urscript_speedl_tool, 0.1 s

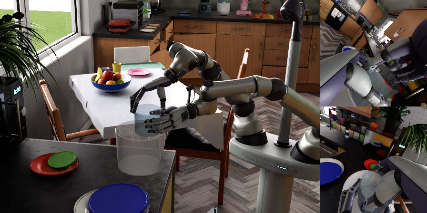R -33 614 1599, -12 94 -32, -99 -13 1, 98, tips 17 -1 138, 28 110 138, 5 117 136, -17 113 133. L -27 646 1610, -97 20 13, 13 -2 99, 97, tips 16 7 137, 28 -107 138, 5 -106 138, -16 -102 134. Camera 846, 1 35 94, 100 -1 0

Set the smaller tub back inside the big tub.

speedl(in_tool([0.000, 0.000, 0.000, 0.00, 0.00, 0.00]), a=5) # right
rq_move(56) # right
set_thumb([0.000, 0.000, 0.000]) # right
set_index([0.000, 0.000, 0.000]) # right
set_middle([0.000, 0.000, 0.000]) # right
set_ring([0.000, 0.000, 0.000]) # right
speedl(in_tool([0.000, 0.000, 0.000, 0.00, 0.00, 0.00]), a=5) # left
rq_move(23) # left
set_thumb([-0.030, 0.401, -0.020]) # left
set_index([-0.030, -0.277, -0.010]) # left
set_middle([0.000, -0.153, 0.001]) # left
set_ring([0.060, -0.054, -0.001]) # left
